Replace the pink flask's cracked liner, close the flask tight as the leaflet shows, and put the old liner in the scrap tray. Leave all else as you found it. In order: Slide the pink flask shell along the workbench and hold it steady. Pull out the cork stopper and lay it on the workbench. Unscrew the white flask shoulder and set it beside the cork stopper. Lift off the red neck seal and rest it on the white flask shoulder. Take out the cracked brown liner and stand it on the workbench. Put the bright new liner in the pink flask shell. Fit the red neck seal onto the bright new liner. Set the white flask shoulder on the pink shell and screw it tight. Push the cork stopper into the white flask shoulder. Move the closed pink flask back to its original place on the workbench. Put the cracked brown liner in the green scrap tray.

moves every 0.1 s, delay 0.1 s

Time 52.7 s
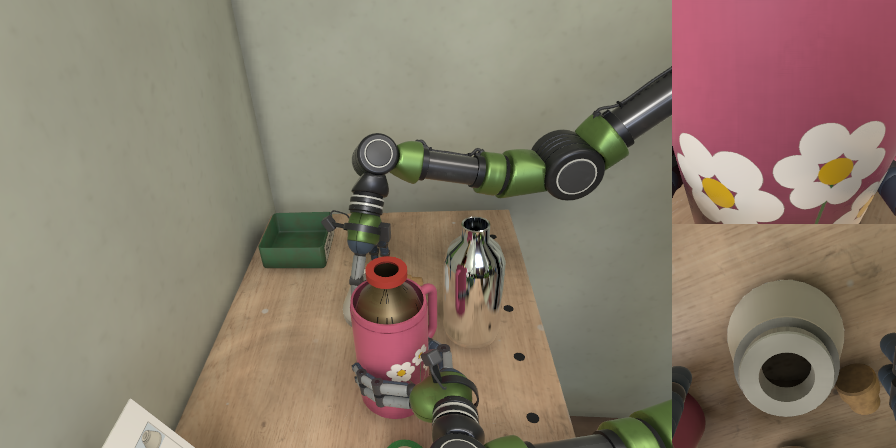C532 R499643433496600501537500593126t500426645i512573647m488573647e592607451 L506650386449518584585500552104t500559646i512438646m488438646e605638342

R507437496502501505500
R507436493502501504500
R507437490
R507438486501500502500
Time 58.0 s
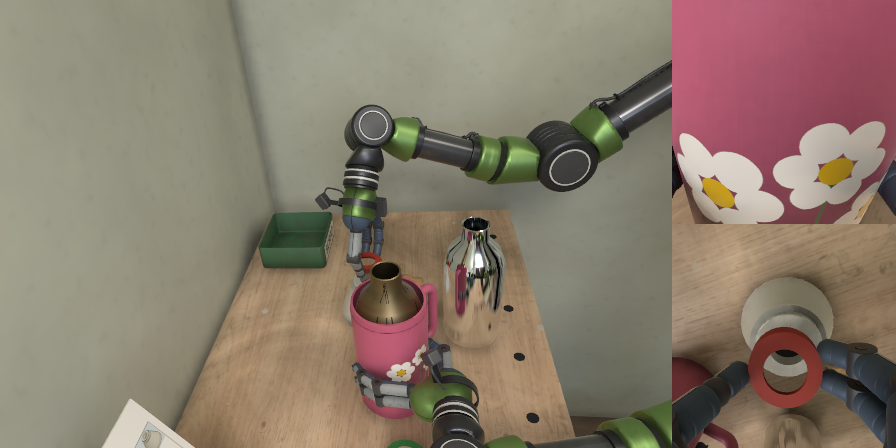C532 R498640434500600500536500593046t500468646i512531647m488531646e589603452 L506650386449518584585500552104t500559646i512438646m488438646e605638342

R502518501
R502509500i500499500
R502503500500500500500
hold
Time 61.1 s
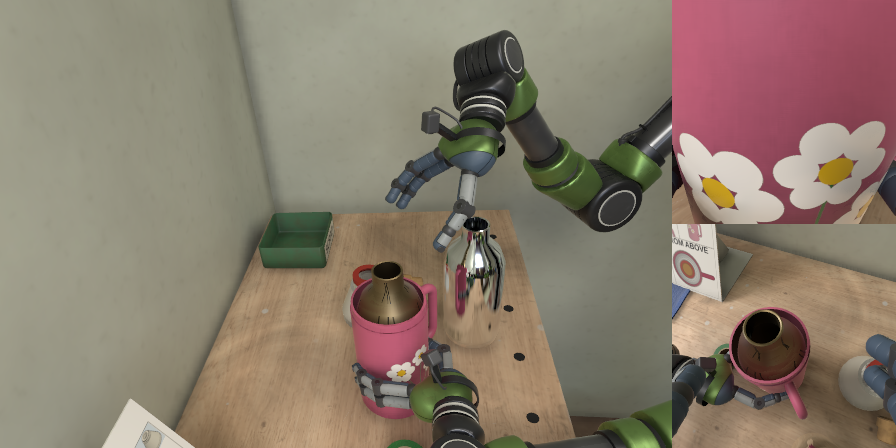C532 R519593394436573475464500593110t500436646i512563646m488563647e603618438 L506650386449518584585500552104t500559646i512438646m488438646e605638342

hold
hold
hold
R495508498t500503500i500495500m500496500
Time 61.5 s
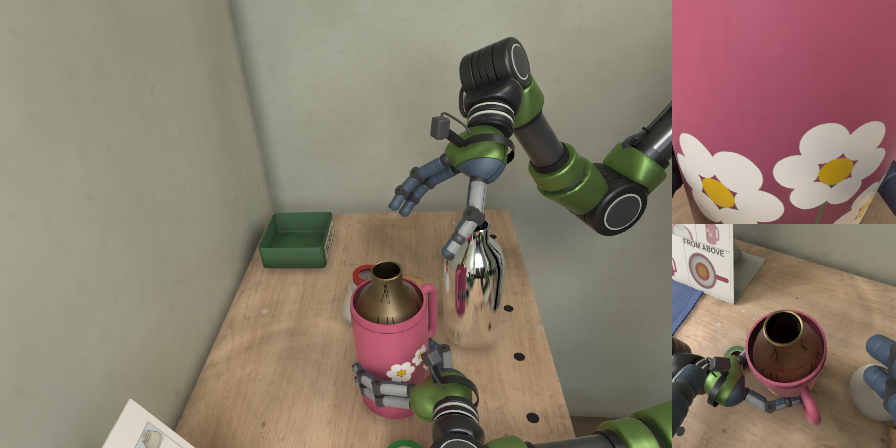C532 R520593392436572473462500592110t500436646i512563646m488563647e604618438 L505650386449518584585500552104t500559646i512438646m488438646e605638342

R488516495t500511500i500488500m500488500
R481524491500500501500i500488500m500488500
R478525491t500510499i500488500m500488500
R480523491t500510499i500488500m500488500
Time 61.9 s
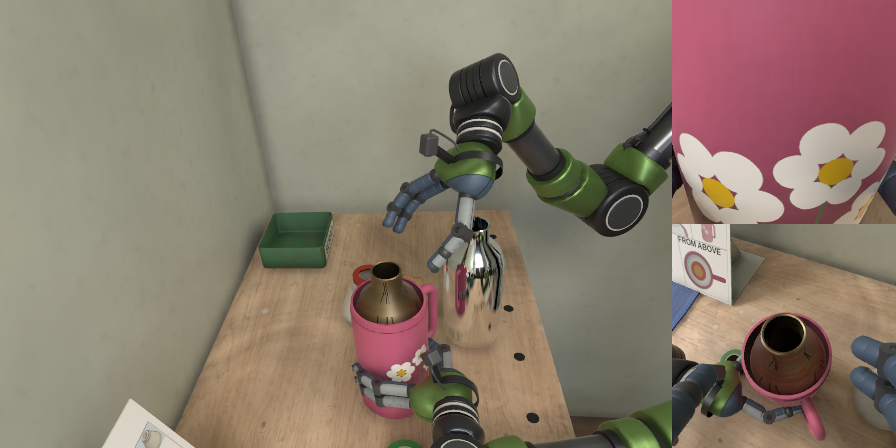C532 R514600390435571473462500592087t500447646i512551646m488551647e604619437 L506650386449518584585500552104t500559646i512438646m488438646e605638342

R483519493t500511500i500488500m500488500
R486516494t500512500i500488500m500488500
R489513496t500512500i500488500m500488500
R494508498t500512500i500488500m500488500
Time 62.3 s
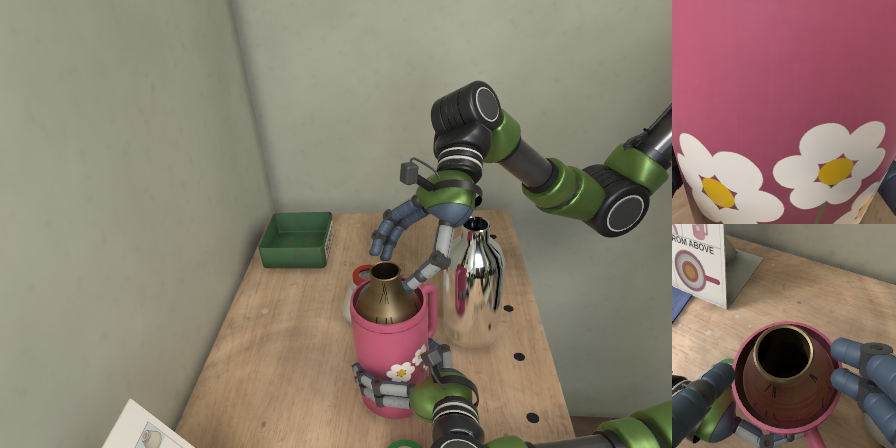C532 R508606387435571473462500592059t500461645i512536646m488537647e604618437 L506650386449518584585500552104t500559646i512438646m488438646e605638342

R498503499t500512500i500488500m500488500
Rt500512500i500488500m500488500
Rt500512500i500496500m500489500
Rt500506498i500495498m500496498
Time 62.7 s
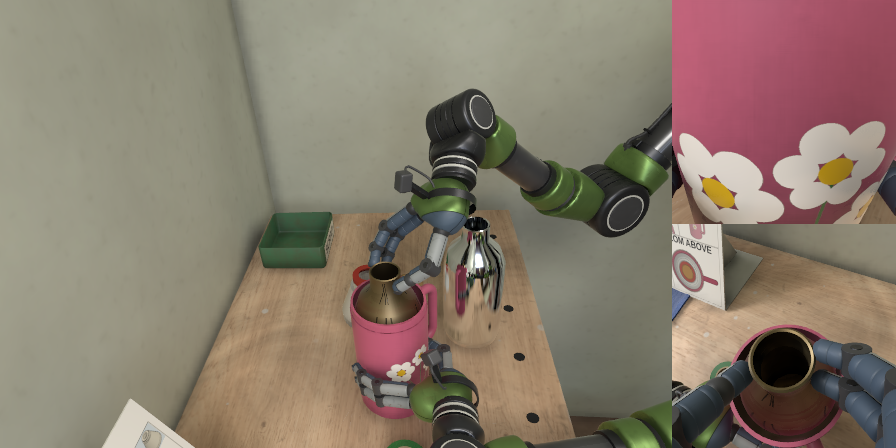C532 R507607387435571473462500592037t500472646i512528647m488524647e604618437 L506650386449518584585500552104t500559646i512438646m488438646e605638342

Rt500520492i500482494m500486495
R502499501t500532484i500471489m500476489
R502497501t500526489i500476492m500481493
R502490501t500526490i500474492m500479493
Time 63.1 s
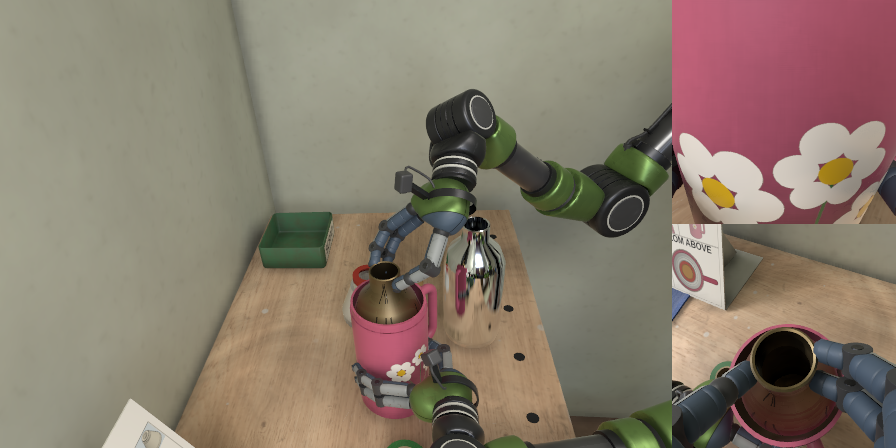C532 R507608387435571473462500592034t500475644i512528646m488524646e604618437 L505650386449518584585500552104t500559646i512438646m488438646e605638342

R501481501t500525490i500474491
R501466501t500529487i500471489m500476491
R502454501t500532485i500468488m500473490
R502443501t500535482i500465486m500471488
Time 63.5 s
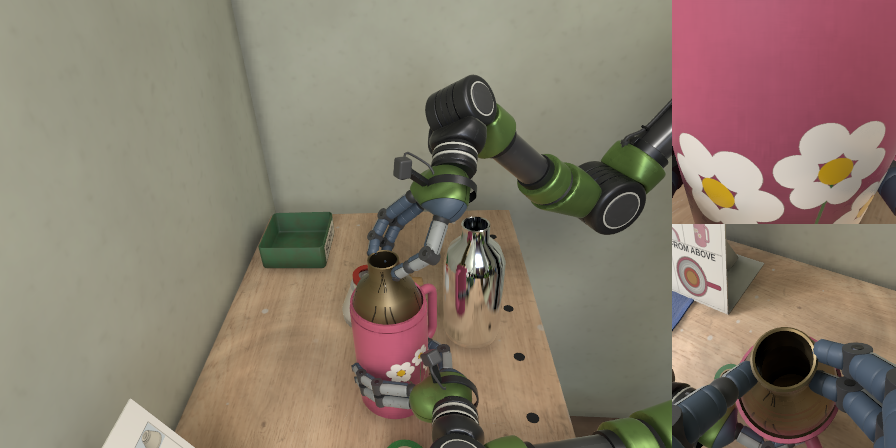C532 R507598387435571473462500592034t500475644i512528647m488523646e600614436 L505650386449518584585500552104t500559646i512438646m488438646e605638342

R502439501
R501437501
R501437501
R502438501
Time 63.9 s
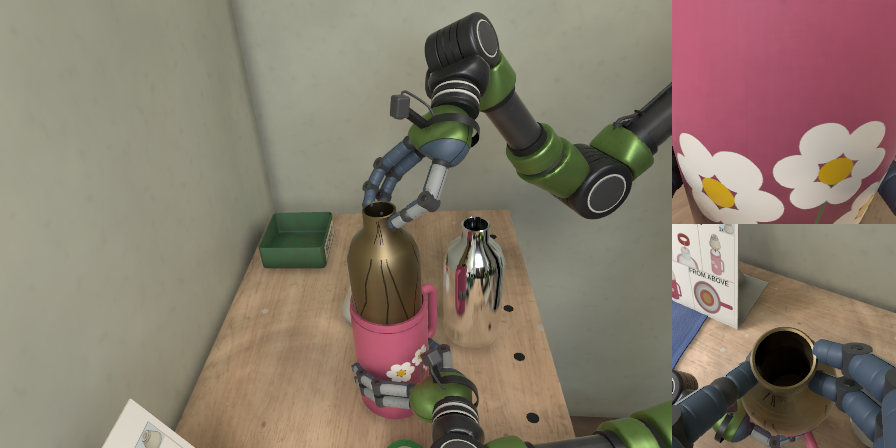C532 R507577387435571473462500592033t500475644i512527647m488523646e591602433 L505650386449518584585500552104t500559646i512438646m488438646e605638342

R502440501
R502447501
R502457505500501500500
R501468520500505500500
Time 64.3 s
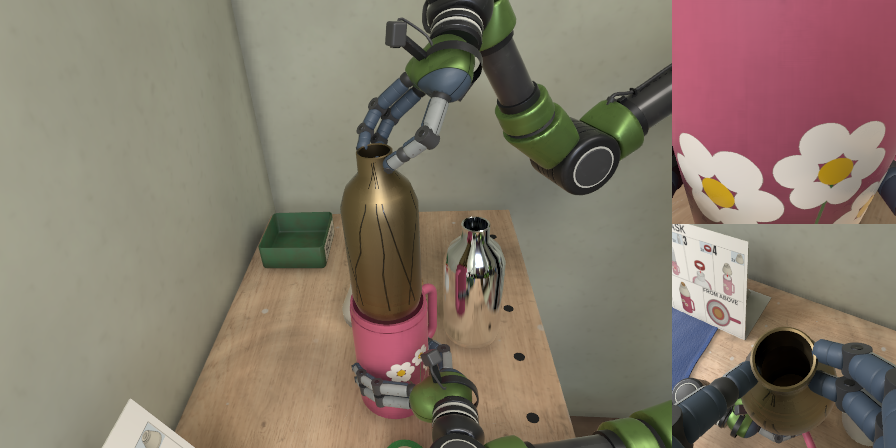C532 R507559387435571473462500592033t500475644i512527647m488523646e584590431 L505650386449518584585500552104t500559646i512438646m488438646e605638342

R499477537500509500500
R498485554500513500500
R498492563500514501500
R499499567501515500500
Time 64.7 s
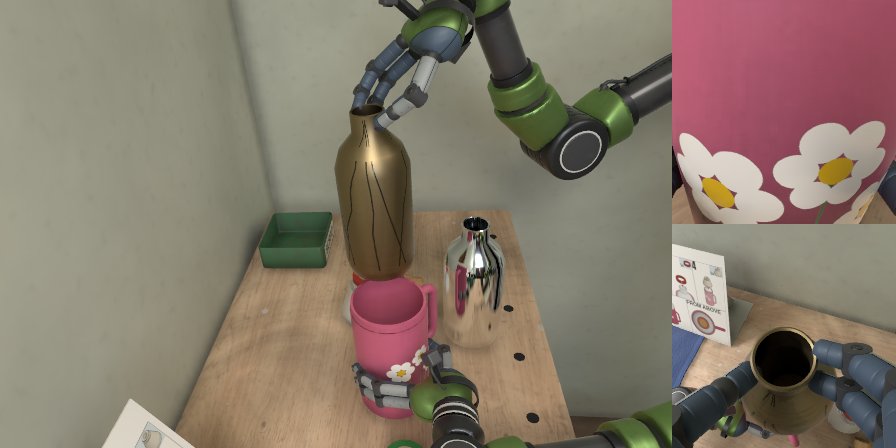C532 R506553403432571482474500597033t500475644i512527647m488523646e581587438 L505650386449518584585500552104t500559646i512438646m488438646e605638342

R499504567501515500500
R500507567501514500500
R501511566500514500500
R502515566500514500500
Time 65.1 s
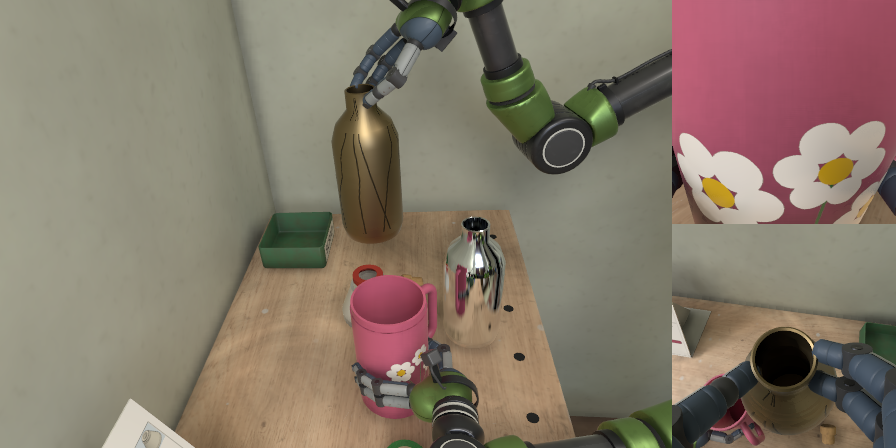C532 R505555427430572494491499600033t500475644i512527647m488523646e582591449 L505650386449518584585500552104t500559646i512438646m488438646e605638342

R503518565500514500500
R503522563501513500500
R504524562501513500500
R505527560501513500500
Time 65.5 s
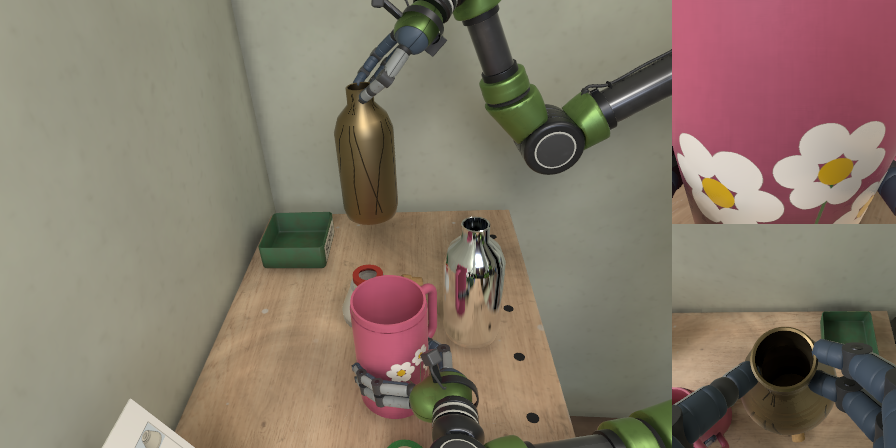C532 R505563449431572506508499600033t500475644i512527647m488523646e586598460 L505650386449518584585500552104t500559646i512438646m488438646e605638342

R505530559501513500500
R506533557500512500500
R506536556500512500500
R507539554500512500500
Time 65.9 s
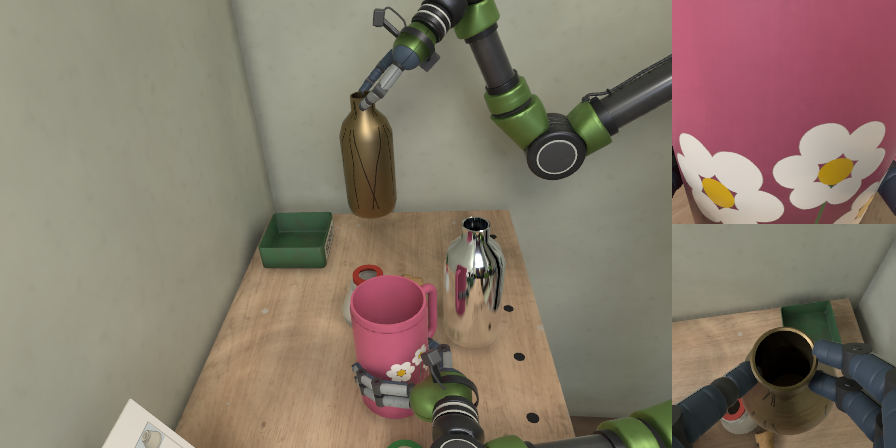C532 R506575470432572516523499597033t500475644i512527647m488523646e593607469 L506650386449518584585500552104t500559646i512438646m488438646e605638342

R508541551501511499500
R508544548501511499500t500534484i500465485
R508547543501511500500
R507547534500510500500
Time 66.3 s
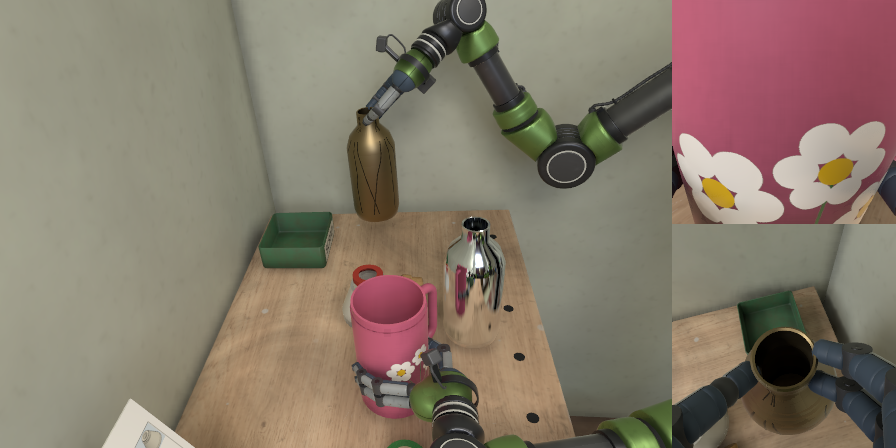C532 R508591488436572526536498593033t500475644i512527647m488523646e603616473 L506650386449518584585500552104t500559646i512438646m488438646e605638342

R507544524500507500500
R505538513500505500500
R503533505
R502525500
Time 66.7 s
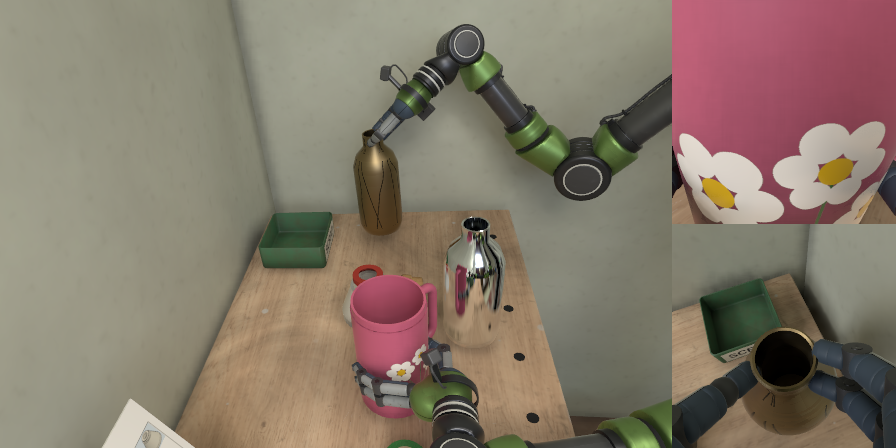C532 R510605495438572530542498591033t500475644i512527647m488523646e611624473 L506650386449518584585500552104t500559646i512438646m488438646e605638342

R501517499
R501508500
hold
R502499500
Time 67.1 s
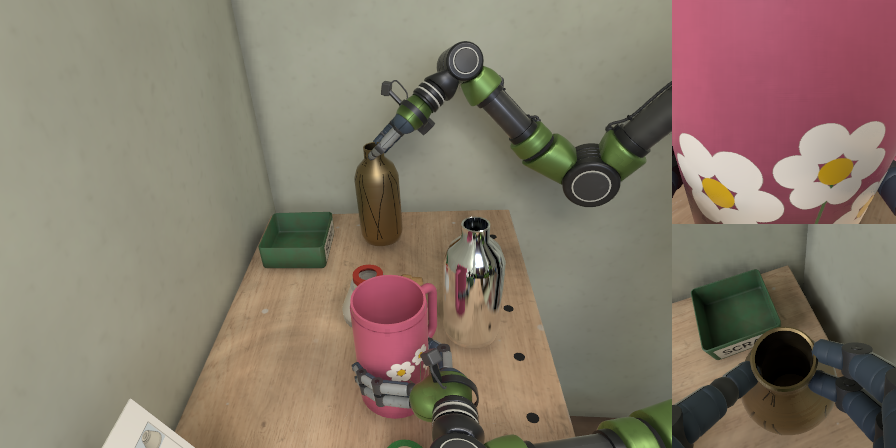C532 R509610495438572530542498591033t500475644i512527646m488523646e614625472 L506650386449518584585500552104t500559646i512438646m488438646e605638342

hold
hold
hold
Lt500455496i500539500m500539500
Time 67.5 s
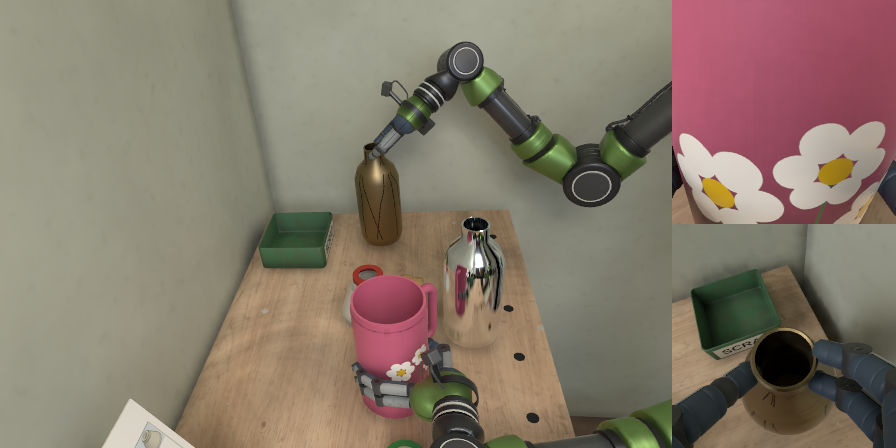C532 R510610495438572530542498591033t500475644i512527646m488523646e614626472 L506650386449518584585500552104t500559646i512438646m488438646e605638342

R501498498
hold
hold
hold
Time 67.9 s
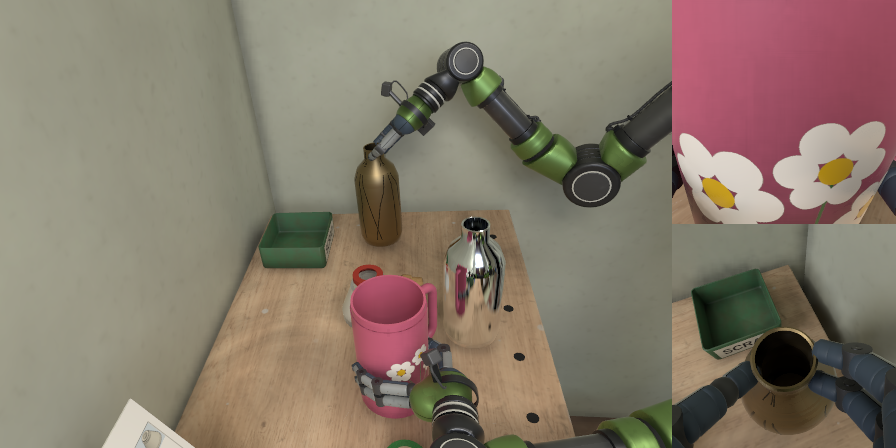C532 R509610494438572530542498591033t500475644i512527647m488523646e614625472 L506650386449518584585500552104t500559646i512438646m488438646e605638342

Rt500526489i500472490m500478492
Rt500509498i500490498m500492498
Rt500499500i500501500m500501500
R503498499t500498500i500502500m500502500
R509490496t500498500i500503500m500503500
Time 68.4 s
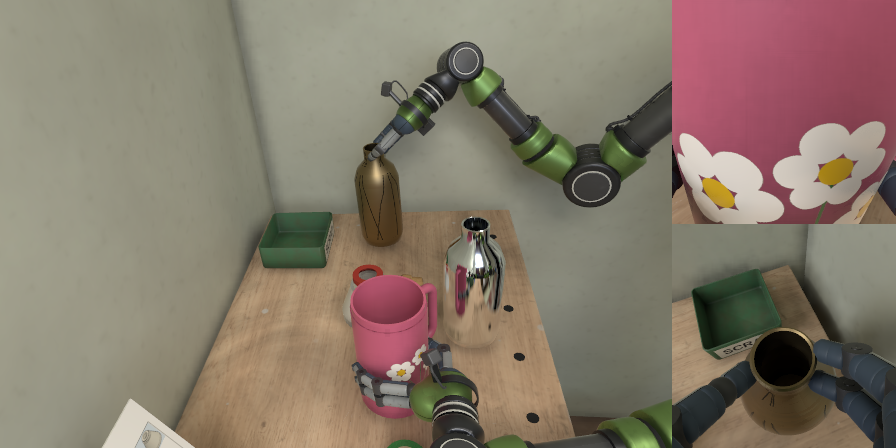C532 R509610494438572530542498591037t500472645i512529647m488525646e614625472 L506650386449518584585500552104t500559646i512438646m488438646e605638342

R517481492t500497500i500504500m500504500
R525472487500499500500t500488500i500511499m500514500
R531468482500498500500t500480501i500518500m500522500
R535469472500495500500t500474501i500524500m500527500
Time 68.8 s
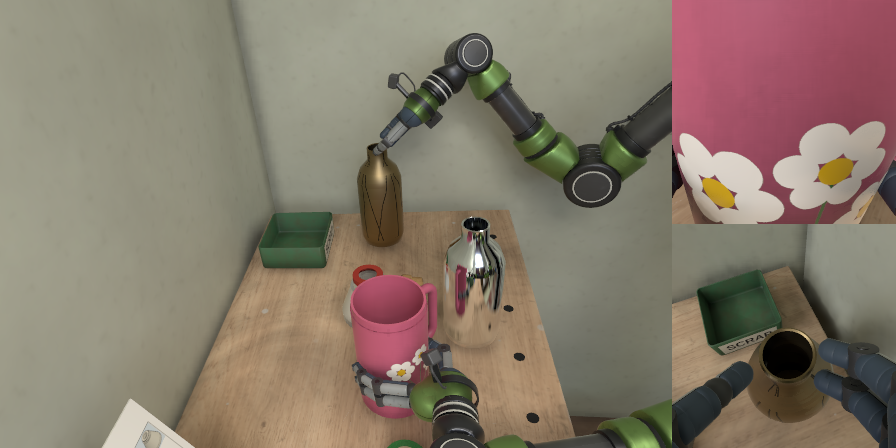C532 R515603491438572530542498591053t500465645i512536647m488533647e614626471 L506650386449518584585500552104t500559646i512438646m488438646e605638342

R538473462500493499500t500475501i500524500m500526500
R538481452500492499500t500483500
R537487447500492499500i500508499
R535493443499492500500
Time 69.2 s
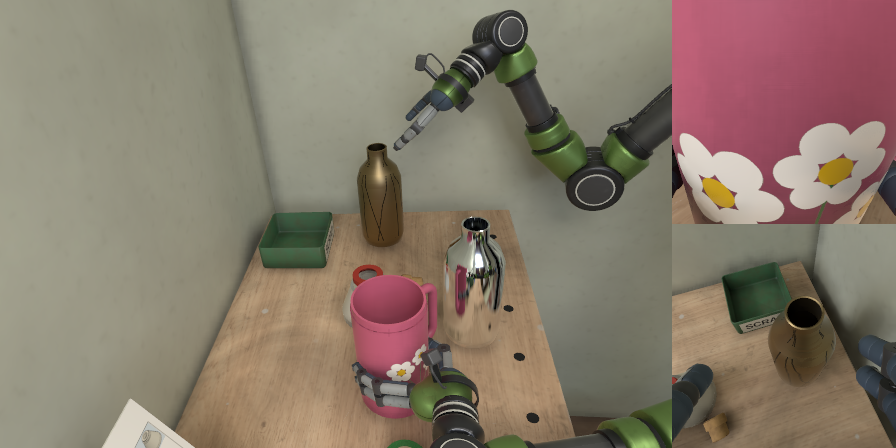C532 R528595478436572525535498594107t500438646i512562647m488562647e615627467 L506650386449518584585500552104t500559646i512438646m488438646e605638342

R533497441499491500500
R532499441499491500500
R531501441499491500500
R530502441499491500500
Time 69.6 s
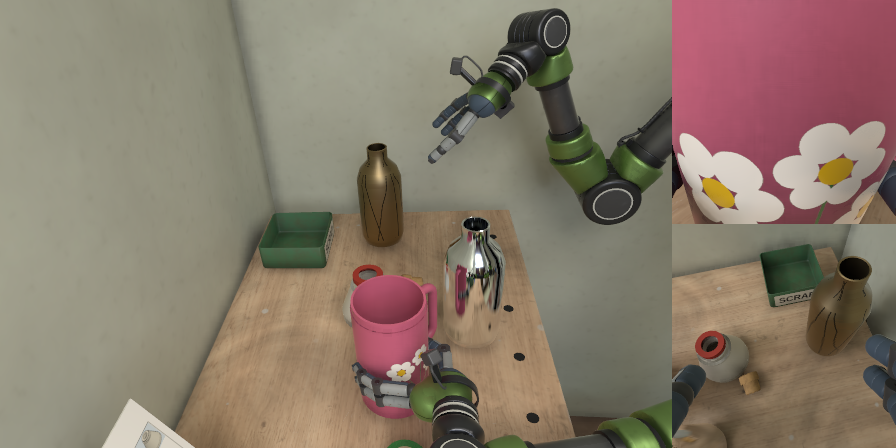C532 R539593457433572518525498597110t500436646i512563646m488563647e619631458 L506650386449518584585500552104t500559646i512438646m488438646e605638342

R529503440499491500500
R528503440500491500500
R528503440500492500500
R528504441499492500500
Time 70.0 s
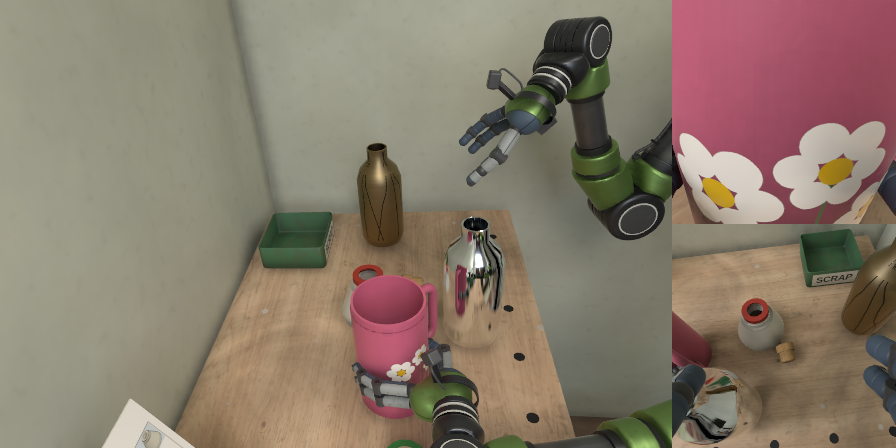C532 R549595435431572511514499599110t500436646i512563646m488563647e624634448 L506650386449518584585500552104t500559646i512438646m488438646e605638342

R526503444499492501500
R522503455499493501500
R516502467499495500500
R509501482499497500500
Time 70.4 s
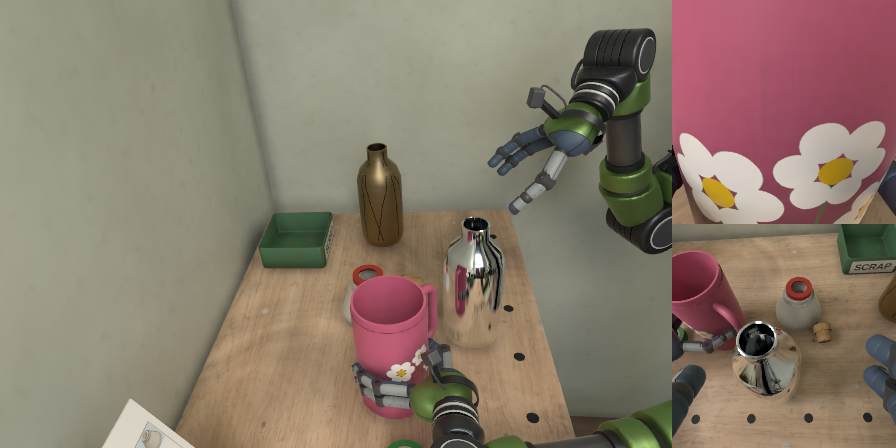C532 R558596417430571505506499600110t500436646i512563646m488563647e630635441 L506650386449518584585500552104t500559646i512438646m488438646e605638342

hold
hold
hold
hold
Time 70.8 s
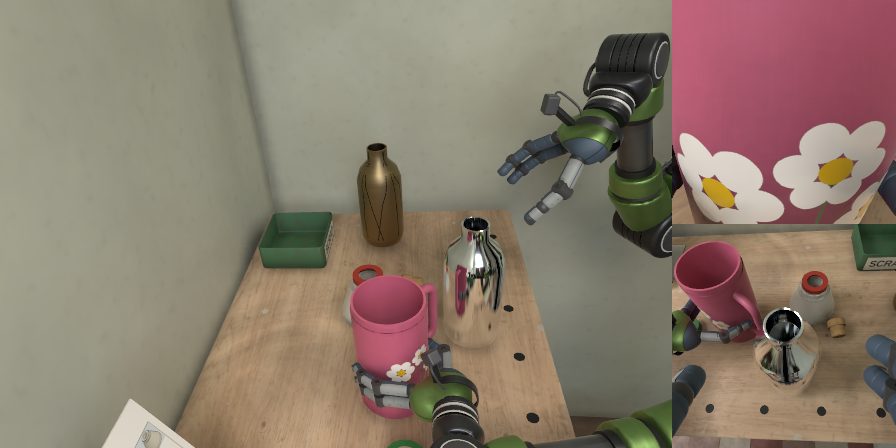C532 R559596413430571503504500600110t500436646i512563646m488563647e630636441 L505650386449518584585500552104t500559646i512438646m488438646e605638342

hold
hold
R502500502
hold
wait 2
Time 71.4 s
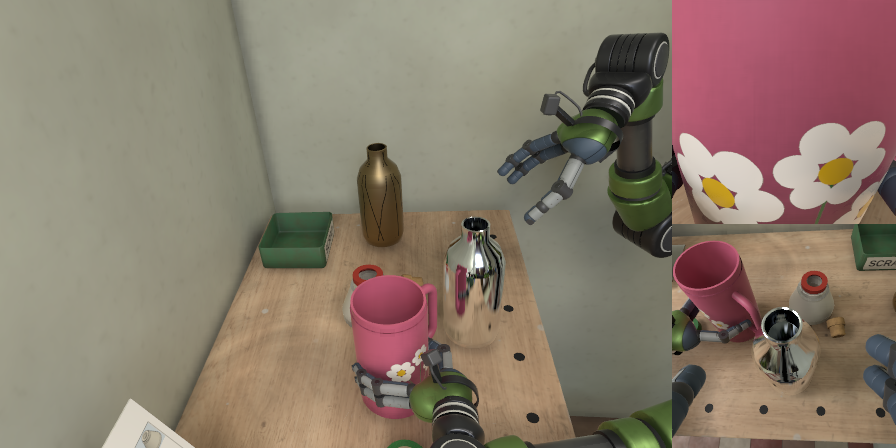C532 R559596414430571503504500600110t500436646i512563646m488563647e631636441 L506650386449518584585500552104t500559646i512438646m488438646e605638342

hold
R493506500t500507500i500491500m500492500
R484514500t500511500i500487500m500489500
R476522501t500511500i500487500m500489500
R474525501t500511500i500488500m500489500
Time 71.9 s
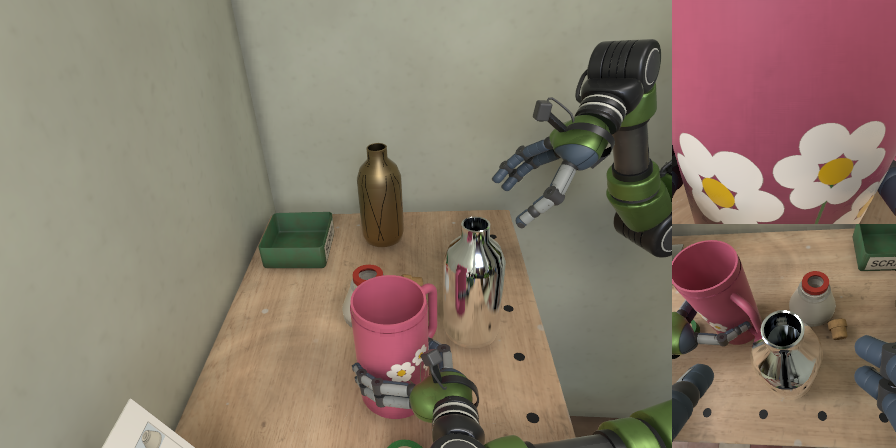C532 R554600414430572503504500600090t500445646i512552646m488553647e632637442 L506650386449518584585500552104t500559646i512438646m488438646e605638342

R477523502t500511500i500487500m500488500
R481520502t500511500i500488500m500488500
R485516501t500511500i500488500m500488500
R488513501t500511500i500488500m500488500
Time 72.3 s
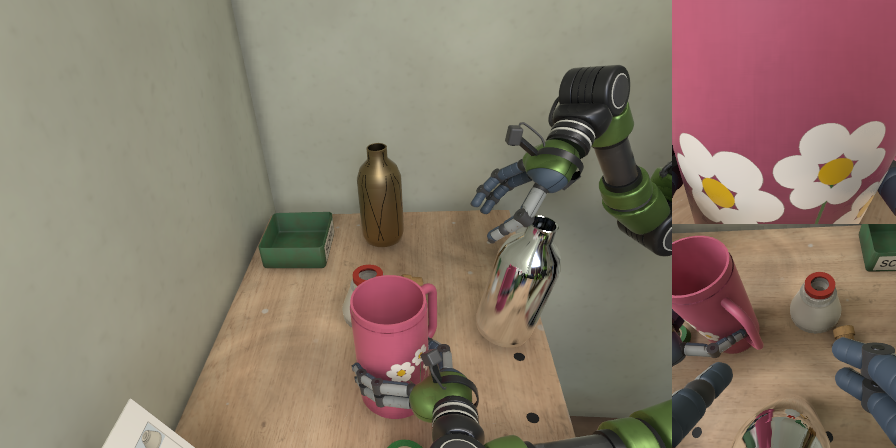C532 R546608414430572503504500600063t500458646i512538646m488540647e635638444 L505650386449518584585500552104t500559646i512438646m488438646e605638342

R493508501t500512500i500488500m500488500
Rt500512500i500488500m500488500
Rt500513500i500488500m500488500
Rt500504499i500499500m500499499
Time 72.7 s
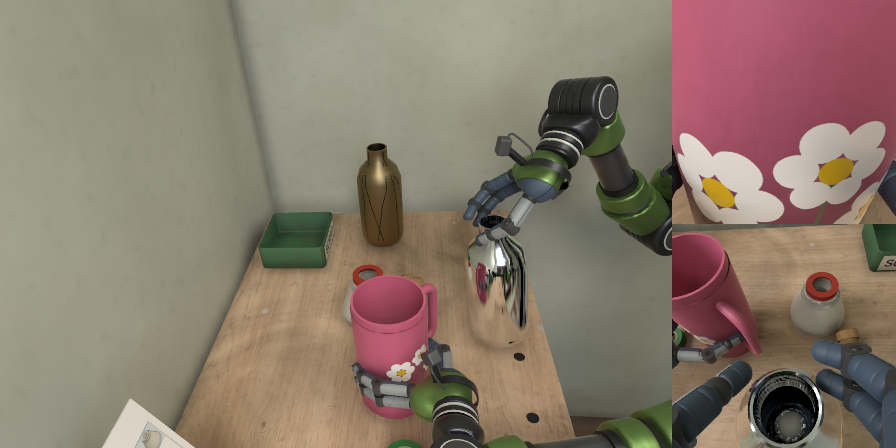C532 R544610414430572503504500600035t500473646i512524647m488526647e636638445 L506650386449518584585500552104t500559646i512438646m488438646e605638342

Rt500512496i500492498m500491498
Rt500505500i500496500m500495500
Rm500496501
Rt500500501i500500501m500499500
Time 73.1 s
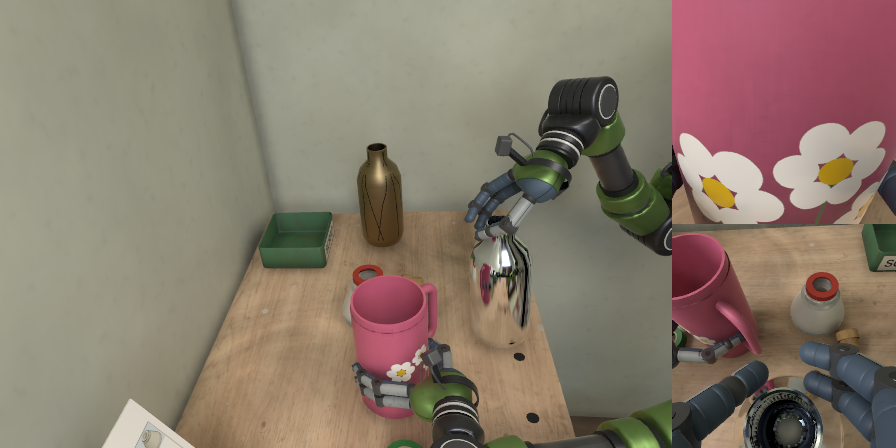C532 R544610414430571503504500600022t500481645i512518646m488520647e636638445 L506650386449518584585500552104t500559646i512438646m488438646e605638342

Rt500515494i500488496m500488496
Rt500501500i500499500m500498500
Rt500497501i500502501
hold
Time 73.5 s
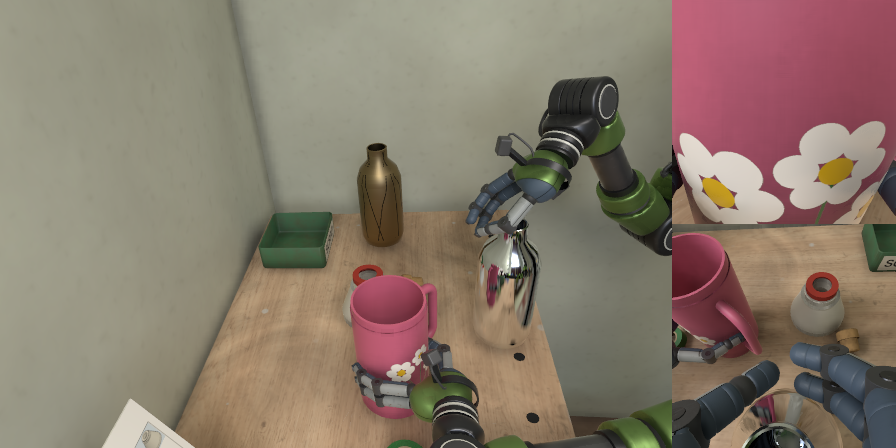C532 R544610414430571503504500600014t500484644i512515646m488516646e636638445 L506650386449518584585500552104t500559646i512438646m488438646e605638342

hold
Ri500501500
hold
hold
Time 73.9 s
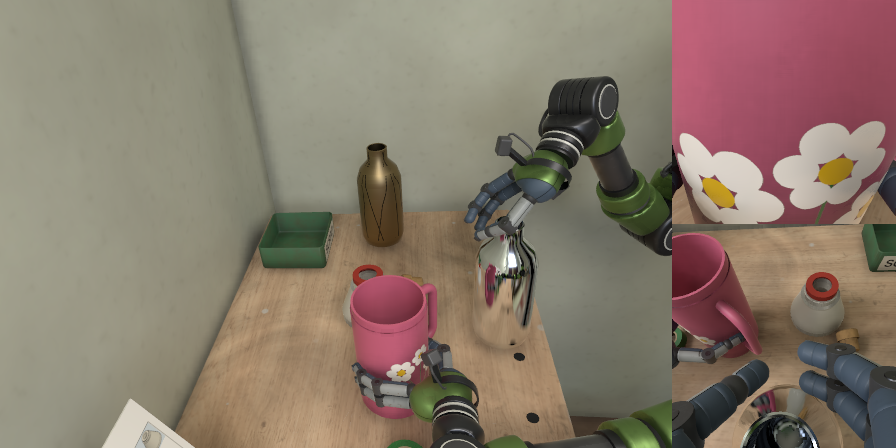C532 R544610414430571503504500600020t500481645i512518647m488517647e636638445 L506650386449518584585500552104t500559646i512438646m488438646e605638342

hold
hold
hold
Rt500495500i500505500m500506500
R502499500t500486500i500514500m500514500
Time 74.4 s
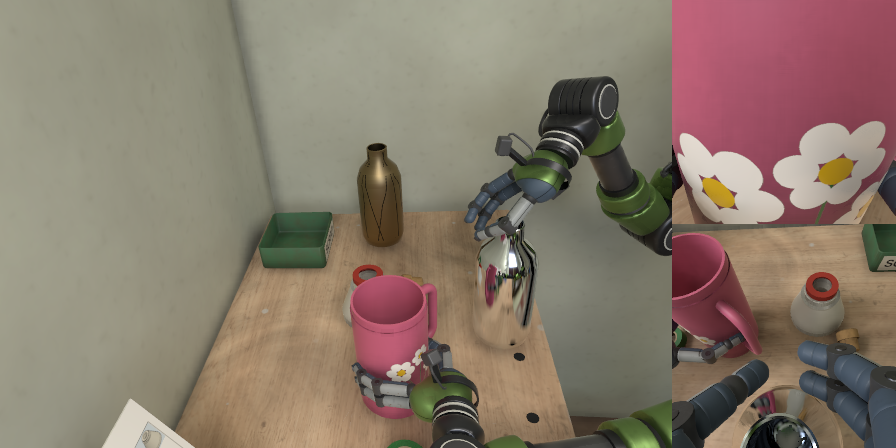C532 R544610414430571503504500600022t500480645i512519647m488519647e636638445 L506650386449518584585500552104t500559646i512438646m488438646e605638342

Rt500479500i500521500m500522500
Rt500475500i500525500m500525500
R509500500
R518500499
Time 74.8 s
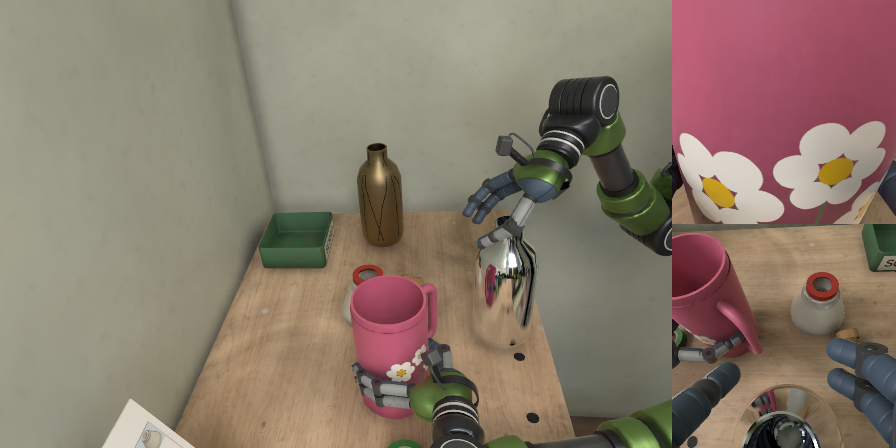C532 R545610414430571503504500600072t500454646i512544647m488544647e636638445 L505650386449518584585500552104t500559646i512438646m488438646e605638342

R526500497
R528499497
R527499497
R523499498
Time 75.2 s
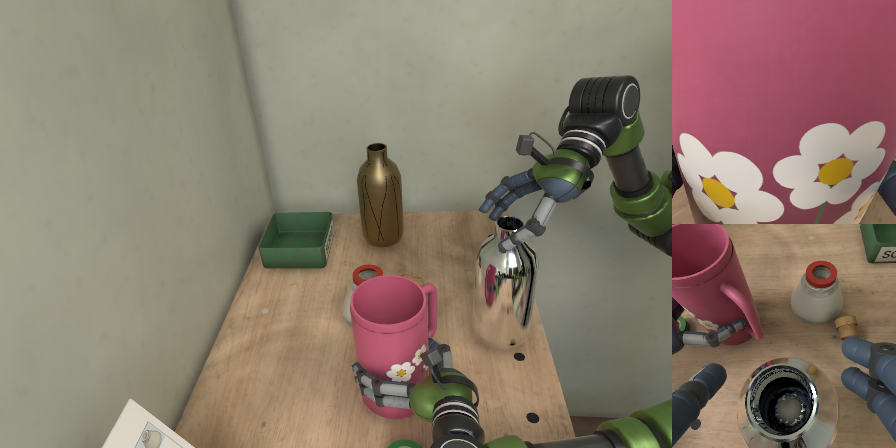C532 R554610413430571503504500600079t500451645i512547647m488547647e642640445 L506650386449518584585500552104t500559646i512438646m488438646e605638342

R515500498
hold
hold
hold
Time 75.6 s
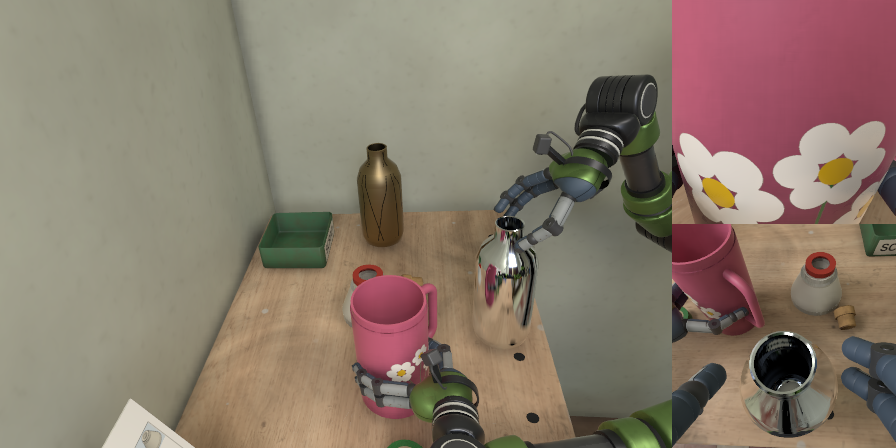C532 R557610412430571503504500600079t500451645i512547647m488547647e644641445 L505650386449518584585500552104t500559646i512438646m488438646e605638342

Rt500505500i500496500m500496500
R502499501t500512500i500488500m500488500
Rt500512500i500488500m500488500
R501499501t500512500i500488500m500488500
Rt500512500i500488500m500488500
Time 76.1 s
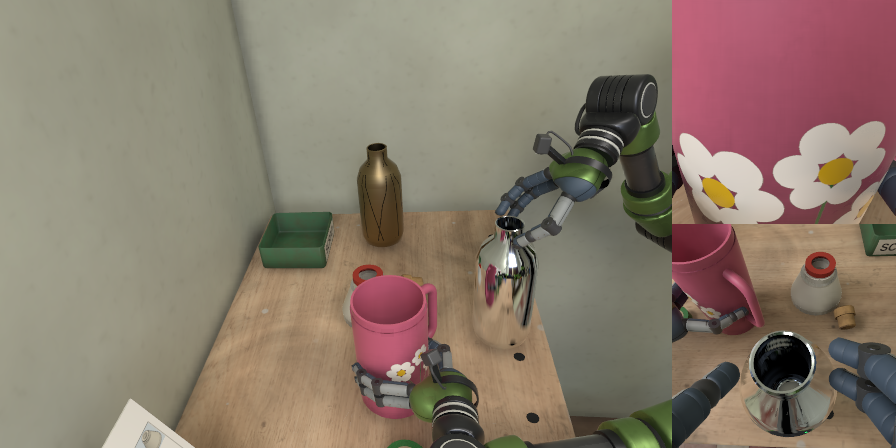C532 R557610412430571503504500600055t500463645i512536647m488536647e644641445 L506650386449518584585500552104t500559646i512438646m488438646e605638342

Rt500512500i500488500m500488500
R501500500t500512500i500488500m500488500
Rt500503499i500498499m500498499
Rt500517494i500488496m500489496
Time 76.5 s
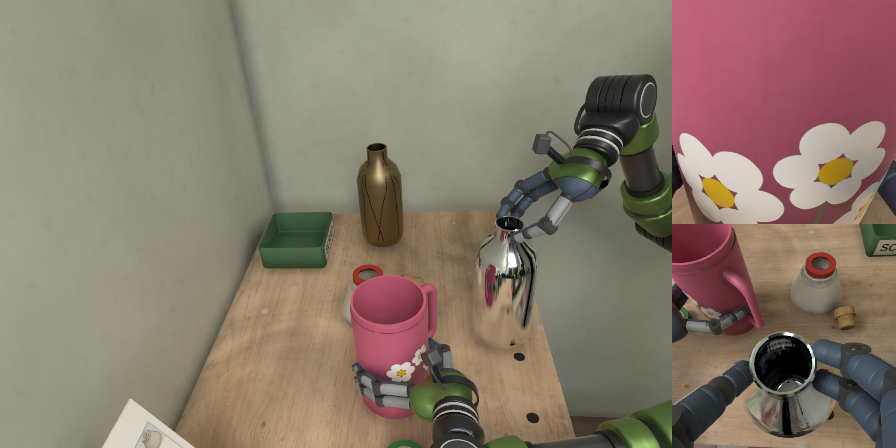C532 R557610412430571503504500600038t500472646i512528647m488526647e644641445 L506650386449518584585500552104t500559646i512438646m488438646e605638342

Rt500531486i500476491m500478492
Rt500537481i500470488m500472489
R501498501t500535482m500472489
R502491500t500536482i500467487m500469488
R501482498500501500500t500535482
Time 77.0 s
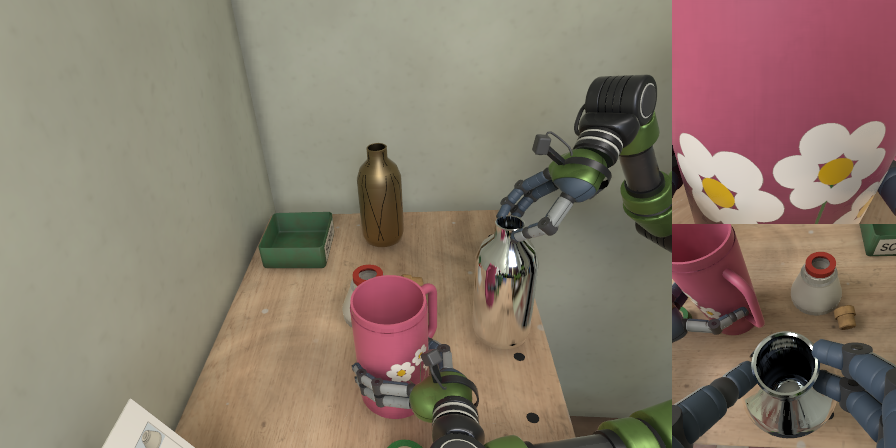C532 R557610412430572503504500600035t500475644i512527646m488526646e643640445 L506650386449518584585500552104t500559646i512438646m488438646e605638342

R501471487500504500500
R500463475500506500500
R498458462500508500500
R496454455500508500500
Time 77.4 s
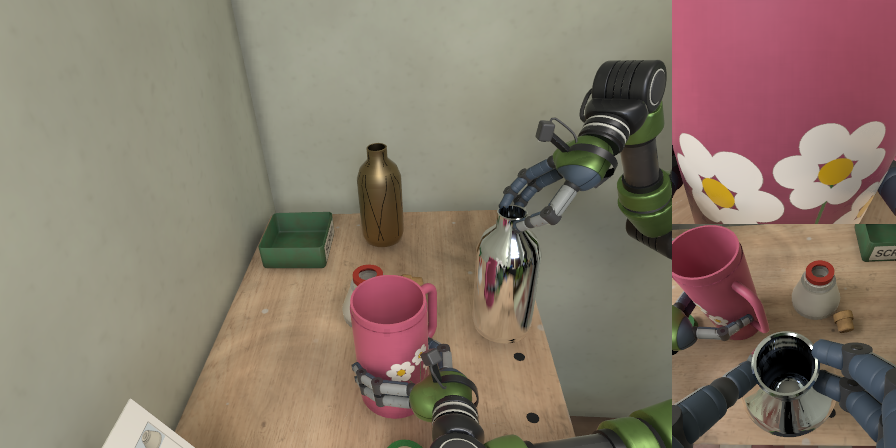C532 R557601407431572506509500600034t500475644i512527646m488526646e632635436 L505650386449518584585500552104t500559646i512438646m488438646e605638342

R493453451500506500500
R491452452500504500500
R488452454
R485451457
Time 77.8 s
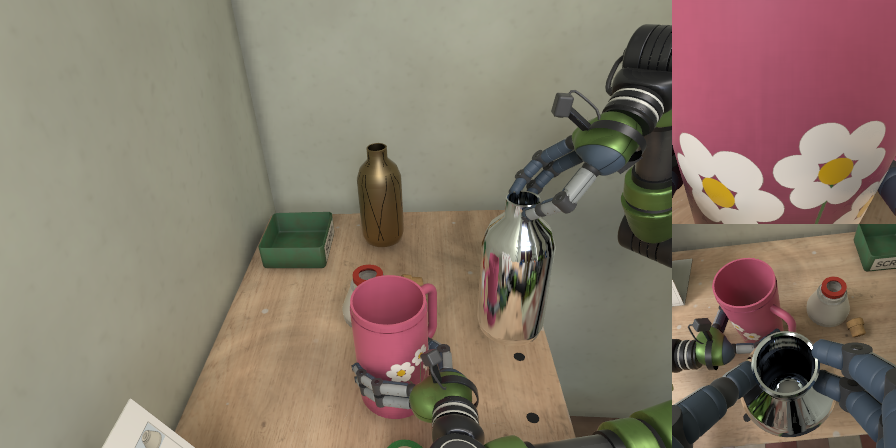C532 R554585390432572512516499599034t500475644i512527646m488526646e619623417 L505650386449518584585500552104t500559646i512438646m488438646e605638342

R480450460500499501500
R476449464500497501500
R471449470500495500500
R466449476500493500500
